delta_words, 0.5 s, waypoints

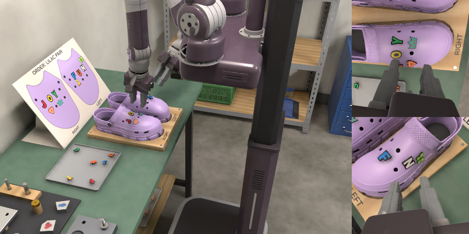R -86 767 1333, -54 75 -37, -67 -13 73, 28. L -147 729 1120, -10 98 18, 89 17 -43, 32. Base. Camera 903, -1 58 81, 100 1 0

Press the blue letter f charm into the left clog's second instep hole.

R left 16 down 6 near 49 tipaway 33 ccw 13 tipright 9 L left 35 up 16 near 101 tipaway 30 ccw 26 tipright 11 B500500500
